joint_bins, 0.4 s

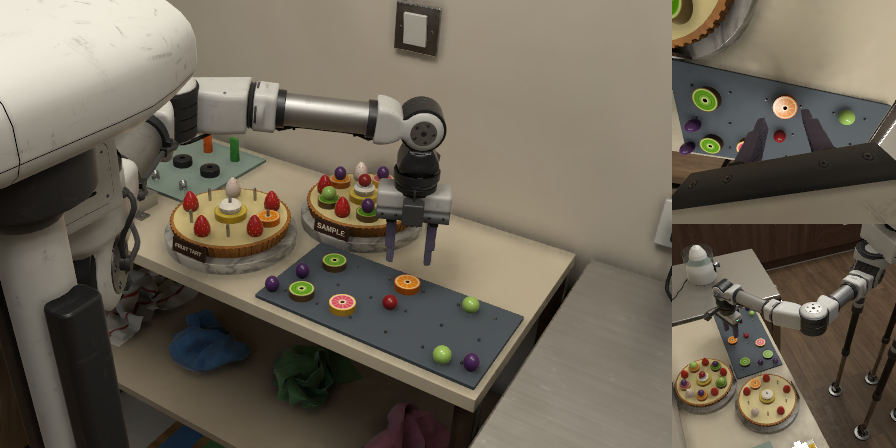R joints -33 93 95 92 87 85 97, 778 -117 73, -1 0 -100, 42 -91 -1, 48. Torso joints 678. Base. Camera -147 -550 729, 73 45 -51, 54 -84 3

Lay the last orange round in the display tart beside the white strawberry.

129 126 130 127 130 126 128 111 129 128 128 128
